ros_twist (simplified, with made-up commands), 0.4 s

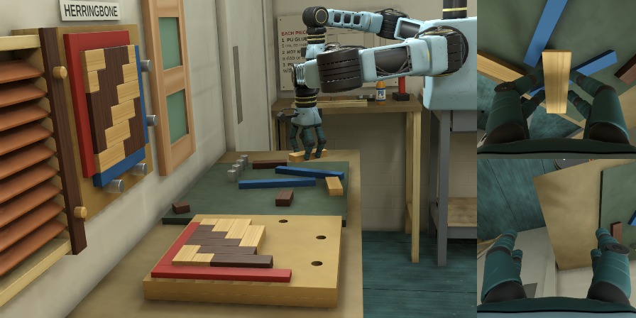R 493 -196 248, 0 0 -100, 0 100 0, 112, tips 19 -66 131, 19 66 131, -19 66 131, -19 -66 131. L 424 173 97, 1 -1 -100, 77 -64 1, 31, tips 18 24 130, 19 -24 131, -19 -23 131, -19 24 131. Base. Camera -18 1604 462, 41 -88 -24, -91 -40 -7

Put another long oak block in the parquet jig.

right_twist: {linear: {x: 0.000, y: 0.001, z: 0.000}, angular: {x: 0.00, y: 0.00, z: 0.00}}
right_gripper: {position: 0.112}
right_thumb: {thumb_x: 0.000, thumb_y: 0.000, thumb_z: 0.000}
right_index: {index_x: 0.000, index_y: 0.000, index_z: 0.000}
right_middle: {middle_x: 0.000, middle_y: 0.000, middle_z: 0.000}
right_ring: {ring_x: 0.000, ring_y: 0.000, ring_z: 0.000}
left_twist: {linear: {x: -0.047, y: 0.238, z: 0.000}, angular: {x: 0.00, y: 0.00, z: 0.39}}
left_gripper: {position: 0.016}
left_thumb: {thumb_x: 0.000, thumb_y: 0.000, thumb_z: 0.000}
left_index: {index_x: 0.000, index_y: 0.000, index_z: 0.000}
left_middle: {middle_x: 0.000, middle_y: 0.000, middle_z: 0.000}
left_ring: {ring_x: 0.000, ring_y: 0.000, ring_z: 0.000}
cmd_vel: {linear: {x: 0.000, y: 0.000}, angular: {z: 0.000}}
